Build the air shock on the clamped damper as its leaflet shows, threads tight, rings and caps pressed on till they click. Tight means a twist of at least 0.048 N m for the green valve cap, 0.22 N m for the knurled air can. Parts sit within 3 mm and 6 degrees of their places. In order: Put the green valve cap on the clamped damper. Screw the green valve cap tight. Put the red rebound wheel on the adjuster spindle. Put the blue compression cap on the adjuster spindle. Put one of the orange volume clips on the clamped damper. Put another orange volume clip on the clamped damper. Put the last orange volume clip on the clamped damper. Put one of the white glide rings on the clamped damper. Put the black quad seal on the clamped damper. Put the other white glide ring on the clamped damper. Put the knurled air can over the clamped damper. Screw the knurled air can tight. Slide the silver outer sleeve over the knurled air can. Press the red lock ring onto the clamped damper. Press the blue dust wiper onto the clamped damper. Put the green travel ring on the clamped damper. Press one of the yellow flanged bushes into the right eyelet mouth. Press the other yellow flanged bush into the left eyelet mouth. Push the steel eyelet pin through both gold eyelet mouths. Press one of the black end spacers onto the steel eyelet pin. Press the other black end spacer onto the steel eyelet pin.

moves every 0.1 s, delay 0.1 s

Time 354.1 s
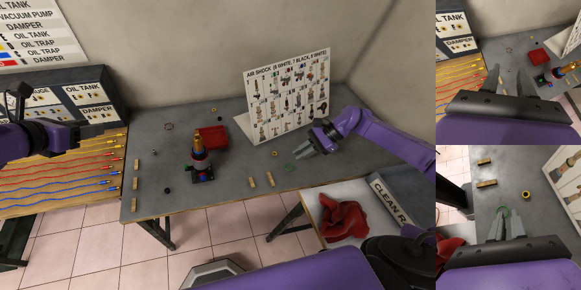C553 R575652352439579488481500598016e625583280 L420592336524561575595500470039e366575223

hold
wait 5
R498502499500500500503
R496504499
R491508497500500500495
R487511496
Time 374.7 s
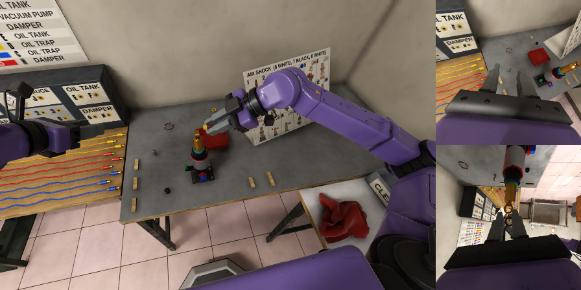C553 R494598340421562502519526405019e609586302 L420592337524561575595500470039e366575223

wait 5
R500502501
R500505502
R499510503
R499515503
R497518504
R496518503
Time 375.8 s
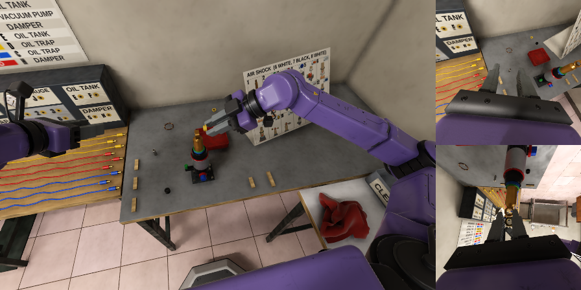C553 R493603341421562501519526405019e609588302 L420592337524561575595500470039e366575223

R495514503
R494510501
R495506500
R496503499
hold
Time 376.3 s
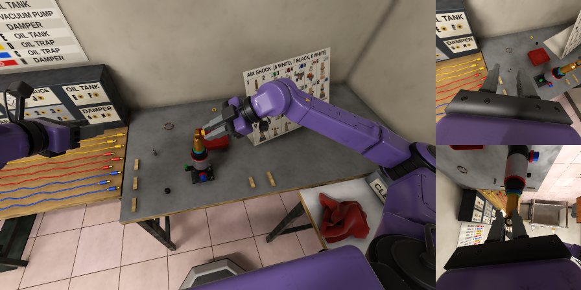C553 R491607342421562502519526405019e607589303 L420592337524561575595500470039e366575223

R499500500
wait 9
R499499500
hold
R500500500
hold
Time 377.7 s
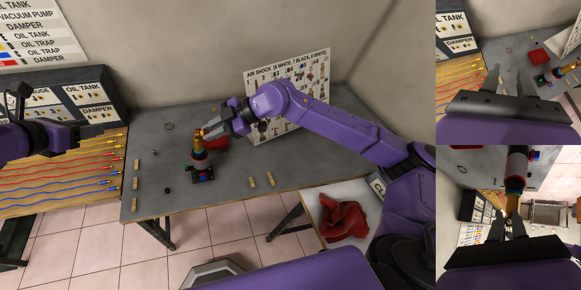C553 R491607342422562502519526405019e607589303 L420592337524561575595500470039e366575223

R500500500
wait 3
R500499499
hold
R500499499
R499499500
hold
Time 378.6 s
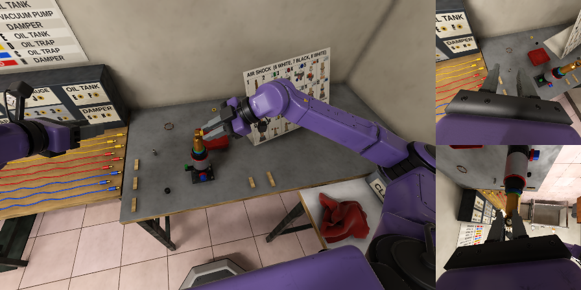C553 R491606342421562502519526405019e607589303 L420592337524561575595500470039e366575223

R500500501
R500501501
R500501501
R499501501
R499501500
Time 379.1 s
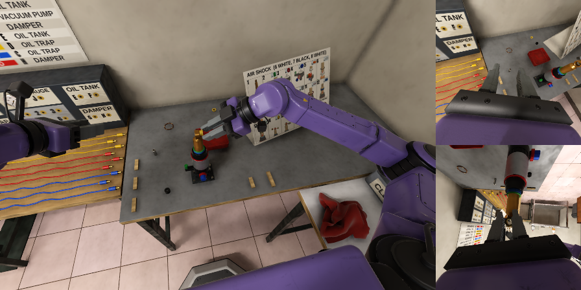C553 R490607342421562502519526405019e607589303 L420592337524561575595500470039e366575223

R500501499
R500501498
hold
R500500498
hold
R500499499
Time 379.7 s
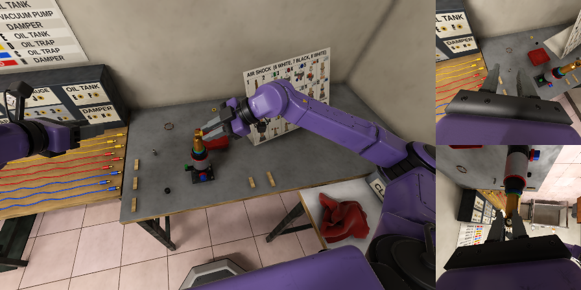C553 R490607341421562502519526405019e607589303 L420592337524561575595500470039e366575223

R500498499
R500498500
R499499500
R499500501
hold
hold
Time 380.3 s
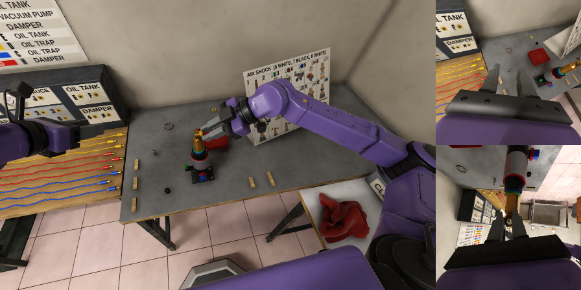C553 R490607341421562502519526405019e607589303 L420592337524561575595500470039e366575223

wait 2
R500499500
hold
R500498500
R499498499
R499498500
R499499501
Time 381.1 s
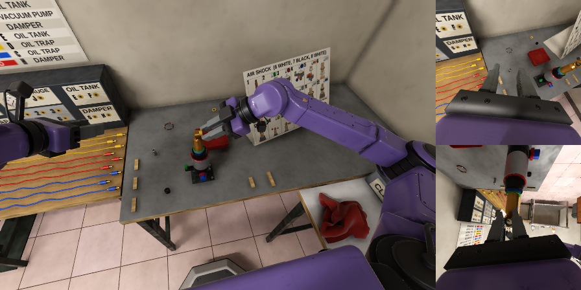C553 R490606341422562502519526405019e606589303 L420592336524561575595500470039e366575223

R499500502
R498502502
hold
R499504500
hold
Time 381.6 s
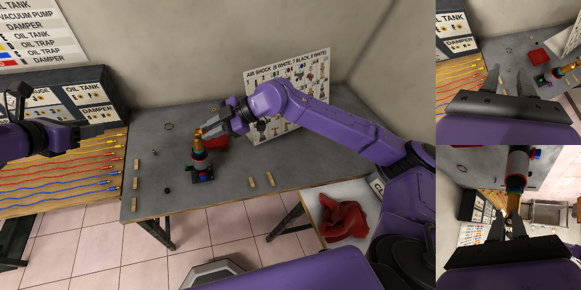C553 R490606342421562502519526405019e606589304 L420592337524561575595500470039e366575223

R500503498
R499502497
R500501496
R500499497
hold
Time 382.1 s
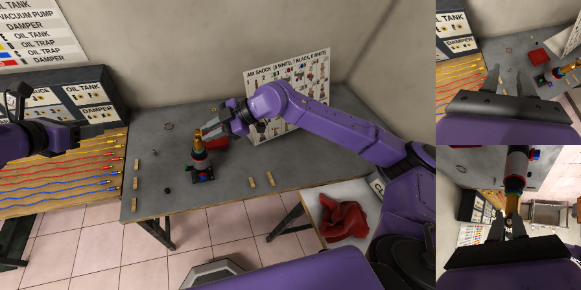C553 R490607341421562502518526405019e607589303 L420592336524561575595500470039e366575223

R500498498
R500497498
R499497499
R499498500
R499499501
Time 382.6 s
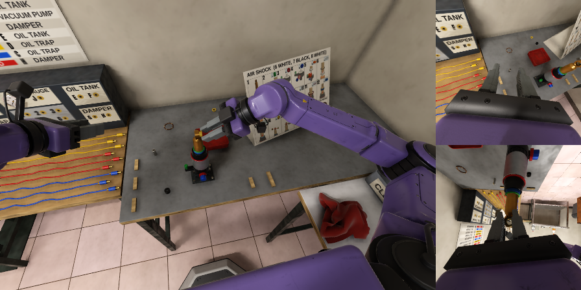C553 R490607341422562502519526405019e606589303 L420592336524561575595500470039e366575223

hold
R499500501500500500500
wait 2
R499500500
hold
R498500500
hold
R497500499
R497499499
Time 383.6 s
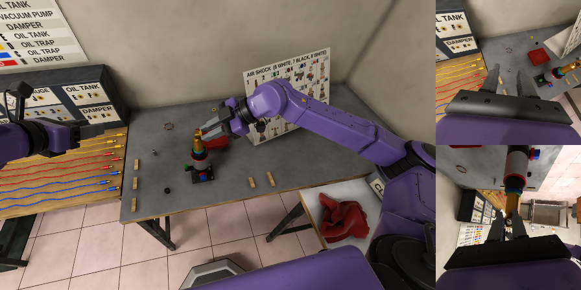C553 R489607341422562501519526405019e606589304 L420592336524561575595500470039e366575223

R496499499
hold
hold
R498499499
hold
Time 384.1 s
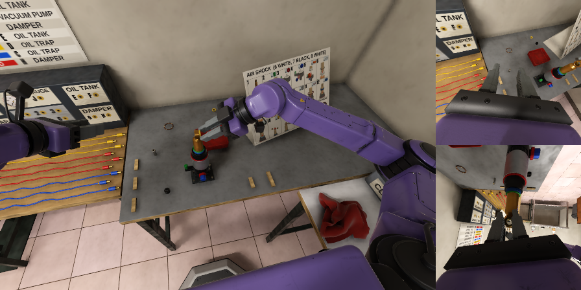C553 R489607341422563502519526405019e605589304 L420592337524561576595500470039e366575223

hold
R499500500500500500500
hold
hold
hold
R499500500500500500515
R499500500500500500509
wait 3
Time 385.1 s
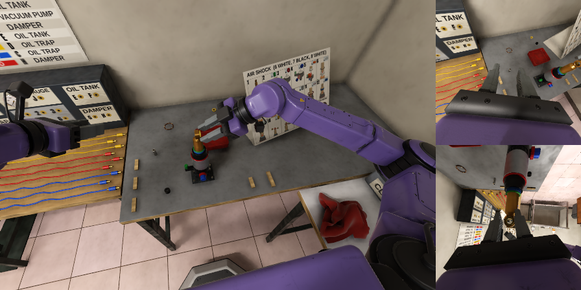C553 R489607341422563502519526405028e606589304 L420592337524561575595500470039e366575223

hold
hold
hold
hold
R501499500
R503499500
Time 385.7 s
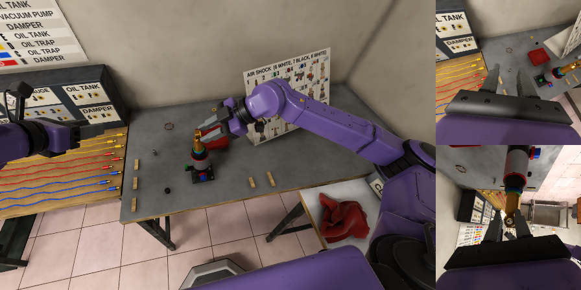C553 R489607341422563502519526405028e606589304 L420592337524561575595500470039e366575223

R504499500
R504500500
R504500500
hold
hold
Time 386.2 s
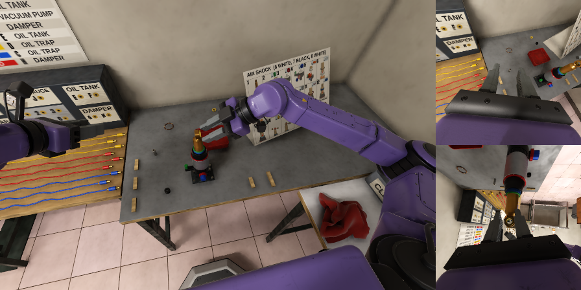C553 R490607341422563502519526405028e607589303 L420592337524561575595500470039e366575223

hold
R500500500500500501485
hold
hold
hold
hold
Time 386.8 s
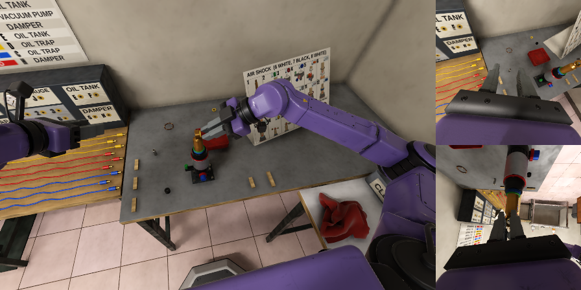C553 R490607341422562502519526405013e607589303 L420592337524561575595500470039e366575223

hold
R499499499
R498499499
R497500499
R496500499
R496500499
R495500499
hold
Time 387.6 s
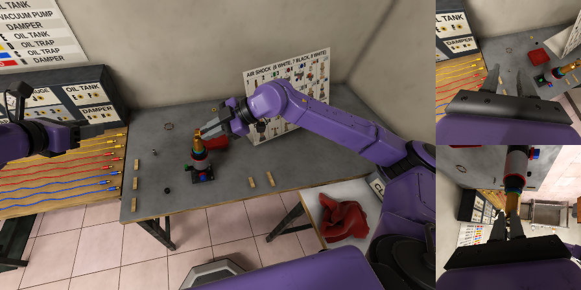C553 R489606341422562502518526405013e606589304 L420592336524561575595500470039e365575223

hold
hold
R500500500500499500505
R505499501
R510500506504499499500
R513503513508498498500
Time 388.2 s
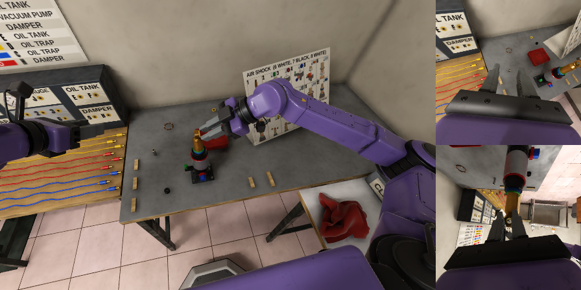C553 R491606342422562501519527406018e607589303 L420592337524561575595500470039e366575223

R507510525516497495500
R496517536524495493500
R482525545531493490500
R473529551536491488524
R468531554538490485500
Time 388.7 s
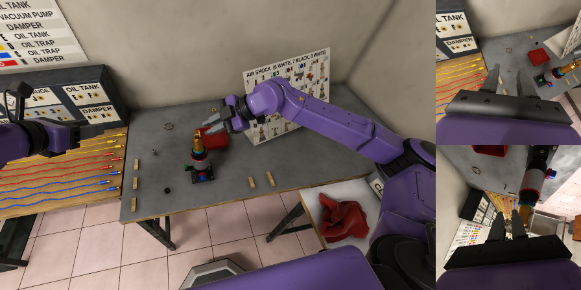C553 R488613355427567516530552420029e602589307 L420592336524561575595500470039e366575223

R467531555539490483500
R469532556538490481500e456504523
R472532556538490480500
R481531558536490478500
R492530559535490476500
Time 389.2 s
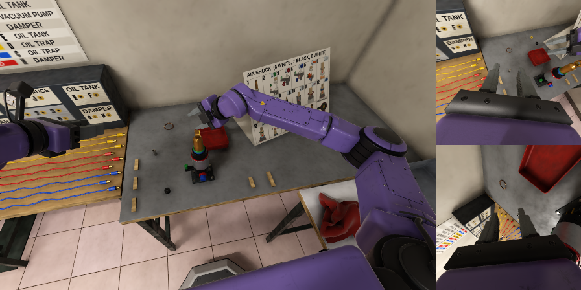C553 R477626378441569542556573460042e584590317 L420592336524561575595500470039e366575223

R507529560534490473500
R518528561532491472500
R525528562531491470500
R528528562529491469500
R529528562527491467500
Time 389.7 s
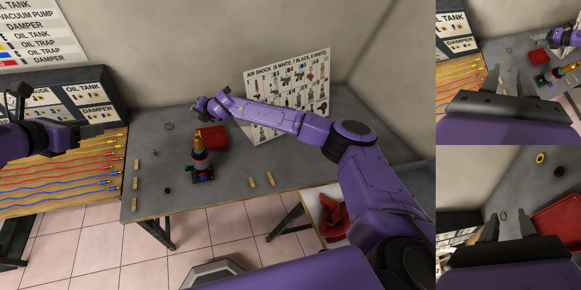C553 R481637400458566562582557495042e573588320 L420592337524561576595500470039e366575223

R529527561526492466500
R528525558523493467500
R526523553521494469500
R520517542516496475500
R515512529512498481500
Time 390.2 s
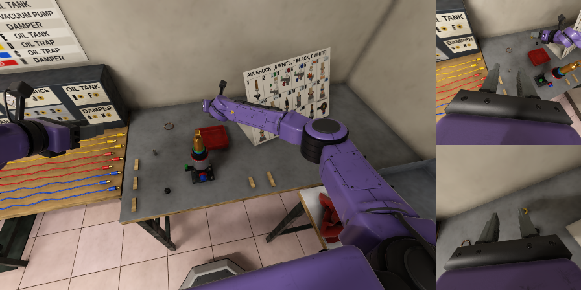C553 R492648423478557579597514517042e558591321 L420592336524561575595500470039e366575223

R508506516507499489500
hold
hold
R501500501
hold
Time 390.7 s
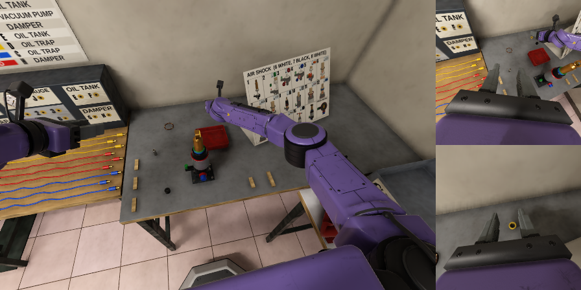C553 R495650429484553583598500519042e552592321 L420592337524561575595500470039e366575223

hold
hold
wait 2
R500503500500500500489
R500507500
R501513501
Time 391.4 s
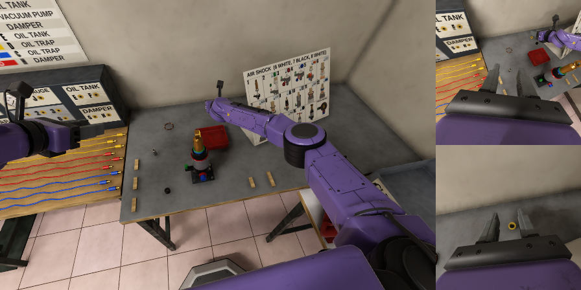C553 R495651429484553583598500519031e552593320 L420592337524561575595500470039e366575223

R501517501
R502519502
R501519501
R501515501
R501510500
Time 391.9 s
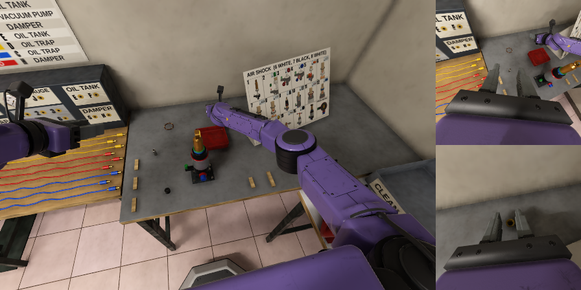C553 R496658430484553583598500519031e547597318 L420592336524561575595500470039e366575223

hold
hold
hold
R500500500500500500480
hold
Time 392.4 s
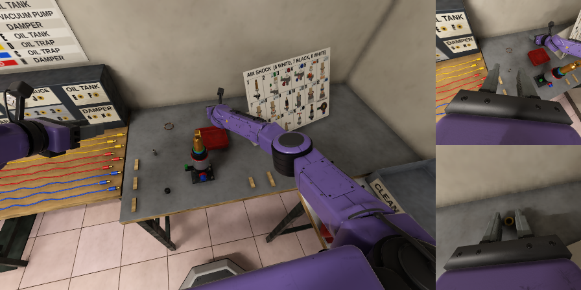C553 R496659430484553583598500519020e546598318 L420592337524561575595500470039e366575223

hold
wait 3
R500495500
R499489499
R498478494500499496500
R497470486499498492500
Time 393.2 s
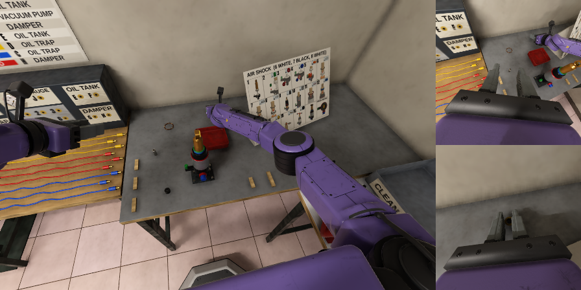C553 R495655429484554583598498520019e548596319 L420592336524561575595500470039e366575223

R495463473497495484500
R493461461495493477500
R491460450492491471500
R490461444491490468500e508450507
R489461441489490466500e500450502
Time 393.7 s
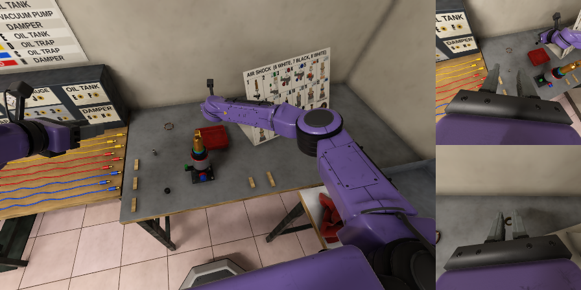C553 R492639412495563578590468531019e559579323 L420592337524561575595500470039e366575223

R489462440488489466500e493450499
R489461440487488466500
R489461439486487467500
R489460439485486468500
R489460439484485469500
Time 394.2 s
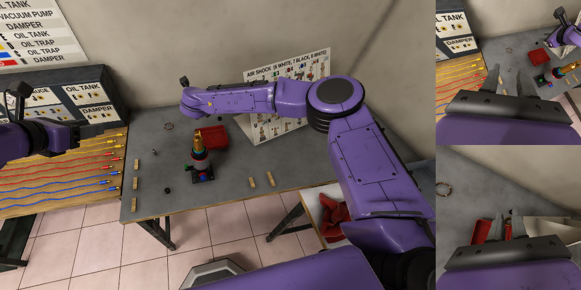C553 R488625391511572568565443550019e555559322 L420592337524561575595500470039e366575223

R488459439483485470500
R489459439482484470500
R488459439480484471500
R488459439479484472500
R487459439478483474500
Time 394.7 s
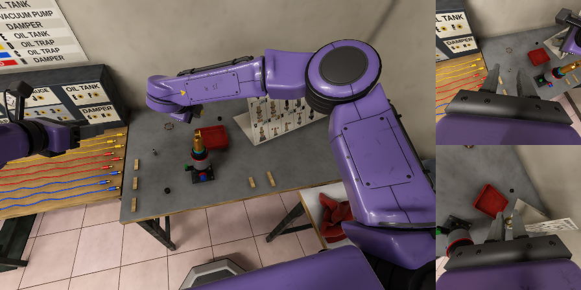C553 R483609367528579554526440575019e545542315 L420592337524561575595500470039e366575223

R487459439478483475500
R487464438477483477500
R488470439477484478500
R490482446479486482500
R493493456482488486500
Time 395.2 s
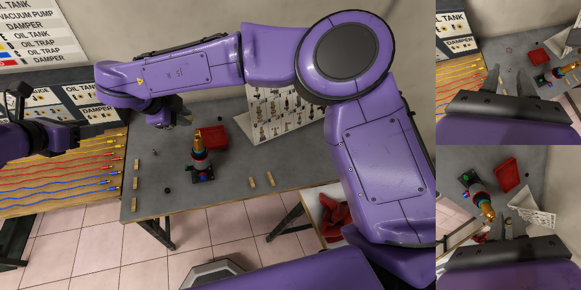C553 R478595342545582537488465593019e534531304 L420592337524561576595500470039e366575224

R497502472488492491500
R500506486493496495500
R501506495
R501504499498500499500
hold
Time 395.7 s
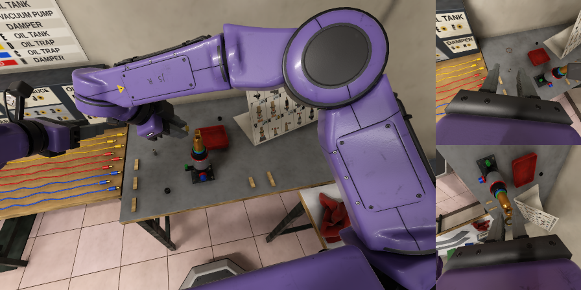C553 R477596336548582532482474595019e531530302 L420592336524561575595500470039e366575223

hold
hold
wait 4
R500502500
R500505501
R500511503
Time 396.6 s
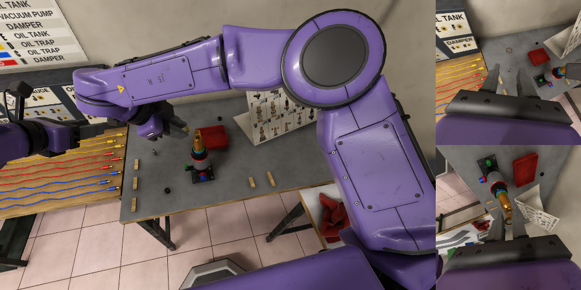C553 R477597336548582531482474595019e530531303 L420592337524561576595500470039e366575223

R500516504
R501520506501499500500
R502520506
R504516505
R505510504500500500500
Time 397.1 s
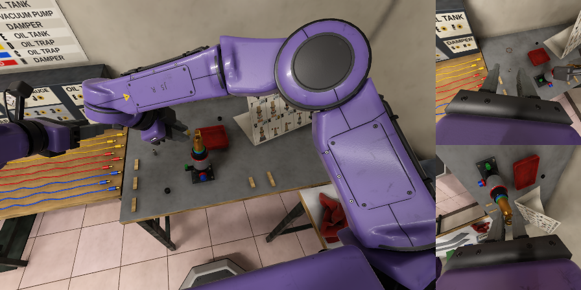C553 R478603338548582532481474595019e530534305 L420592336524561575595500470039e366575223

R506506502
R505503501
hold
hold
hold
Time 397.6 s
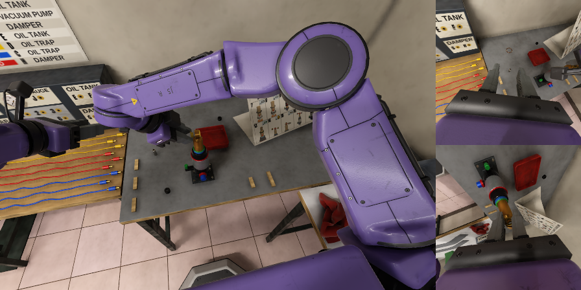C553 R479606339548582532481474595019e531535306 L420592337524561575595500470039e366575223

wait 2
R501499500
R502499501
hold
R502500501
R502500501
R502500501
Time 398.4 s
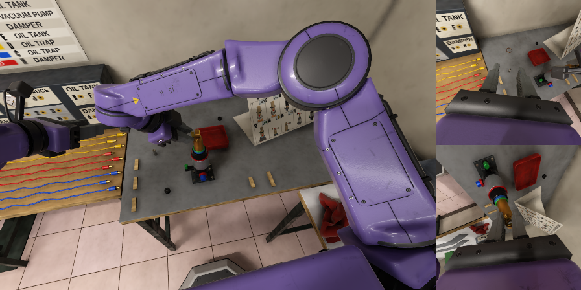C553 R480605339548582532481474595019e532534306 L420592337524561575595500470039e366575223

R502500500499500500500
hold
R501500500
hold
hold
hold
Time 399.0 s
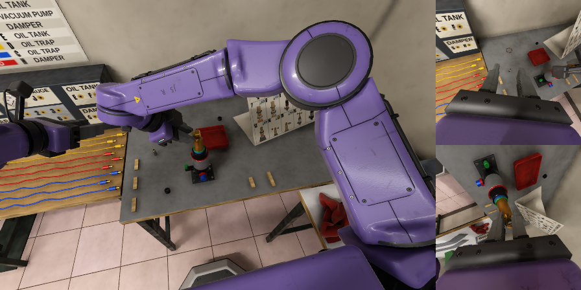C553 R481606339548582531481475595019e532535306 L420592337524561575595500470039e366575223

R501500500
hold
R502500500
hold
R502500500
R502499500
R502499500
R502499500
R500500500
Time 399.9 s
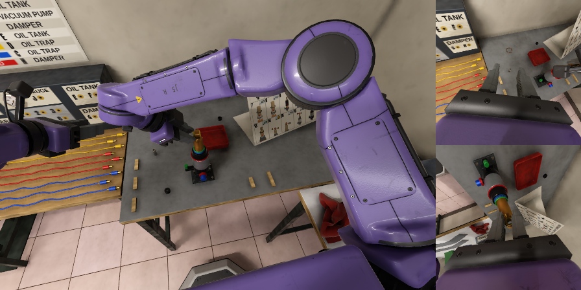C553 R481606339548582531481475595019e533534306 L420592336524561575595500470039e366575223

hold
hold
hold
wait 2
R501499500500500500514
R501499500500500500509
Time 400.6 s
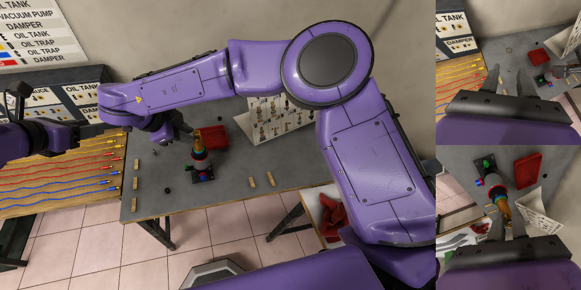C553 R481606339548582531481475595023e533534306 L420592337524561575595500470039e366575223

hold
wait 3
R499500500
R498500499
R496501499
R495501499
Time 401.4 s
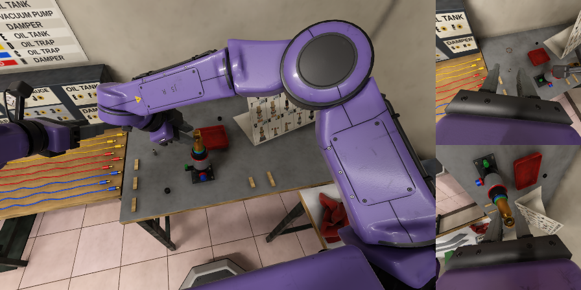C553 R480606339548582531481475595028e532535306 L420592337524561575595500470039e366575223

R495500499
R496500499
hold
hold
hold
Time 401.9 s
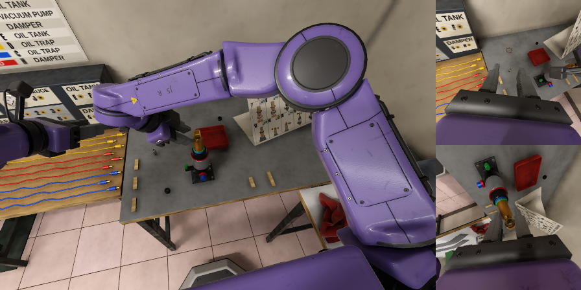C553 R479606339548582531481475595028e531535306 L420592337524561575595500470039e366575223

R500500500500500500485
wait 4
R501500500
R502500500
R503500500
R504499501
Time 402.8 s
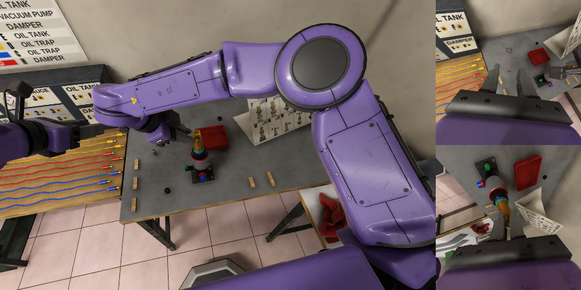C553 R479606339548582531481475595013e531535306 L420592337524561575595500470039e366575223

R504499501
R504500501
R503500501
hold
hold
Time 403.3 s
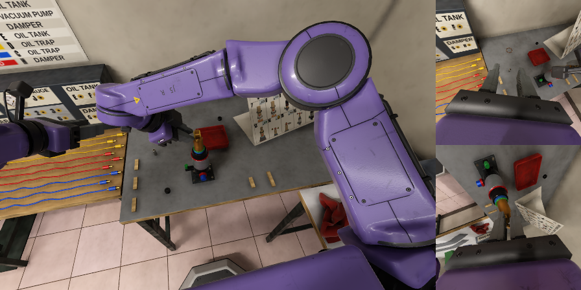C553 R480606339548582531481475595013e532535306 L420592337524561576595500470039e366575223

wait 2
R501500500
R500500500
R499500500
R498500500
hold
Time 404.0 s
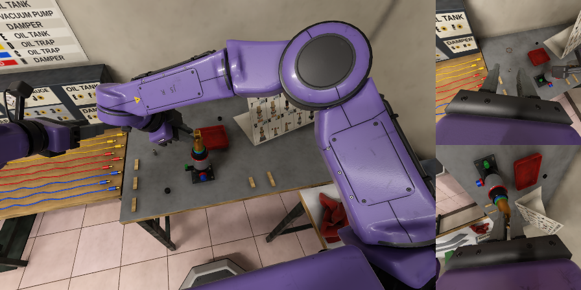C553 R480606339548582531481475595013e532535306 L420592337524561575595500470039e366575223

R500500500
R502500500
R504500500
R504500501
hold
